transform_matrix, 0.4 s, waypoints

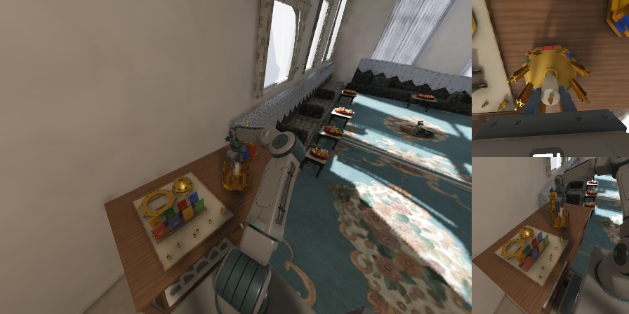R 513 -376 170, 0 0 -100, 0 -100 0, 35. Base. Camera -13 121 796, 58 -54 -61, -68 -74 1
matrix: 1.000 0.002 -0.004 0.513 0.002 -1.000 -0.003 -0.376 -0.004 0.003 -1.000 0.170; gripper: 0.035
base: 0.000 0.000 0.000

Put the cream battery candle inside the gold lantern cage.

matrix: 1.000 0.002 -0.002 0.512 0.001 -1.000 -0.002 -0.375 -0.002 0.002 -1.000 0.138; gripper: 0.029
